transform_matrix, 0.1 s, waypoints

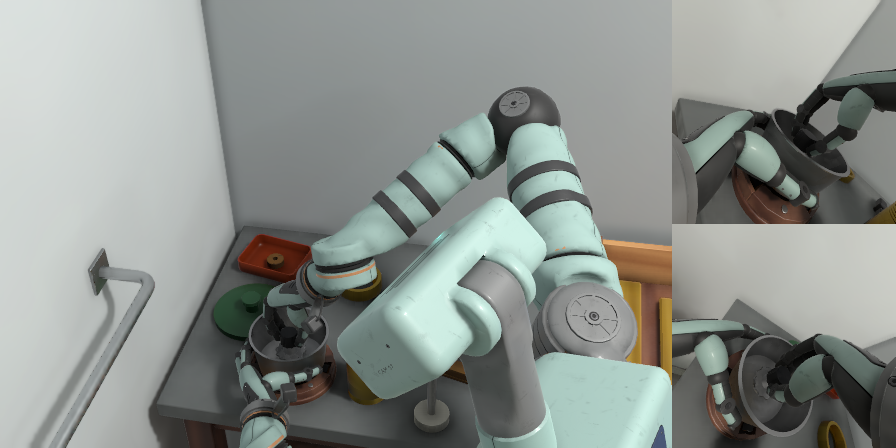R 532 -261 74, -1 0 -100, 100 -9 -1, 20, tips 12 24 104, 19 57 105, 3 56 105. L 530 -246 49, -8 -98 -17, -100 8 0, 81, tips 12 12 102, 17 -100 98, 4 -97 101. Base. Camera -81 553 1072, 42 -66 -62, -86 -50 -5
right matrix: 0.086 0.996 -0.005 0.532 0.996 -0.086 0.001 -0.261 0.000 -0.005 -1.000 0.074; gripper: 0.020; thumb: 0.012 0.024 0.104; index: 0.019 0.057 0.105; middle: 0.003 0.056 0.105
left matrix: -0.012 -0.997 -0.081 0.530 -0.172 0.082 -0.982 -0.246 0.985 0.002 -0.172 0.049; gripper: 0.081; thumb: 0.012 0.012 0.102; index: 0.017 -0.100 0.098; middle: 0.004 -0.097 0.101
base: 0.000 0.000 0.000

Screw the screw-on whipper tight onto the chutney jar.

right matrix: 0.701 0.713 0.000 0.533 0.713 -0.701 -0.001 -0.261 -0.001 0.001 -1.000 0.074; gripper: 0.005; thumb: 0.014 0.039 0.099; index: 0.018 0.046 0.102; middle: 0.003 0.050 0.103
left matrix: -0.011 -0.997 -0.081 0.530 -0.172 0.082 -0.982 -0.246 0.985 0.003 -0.173 0.048; thumb: 0.013 0.008 0.104; index: 0.018 -0.097 0.099; middle: 0.003 -0.095 0.102
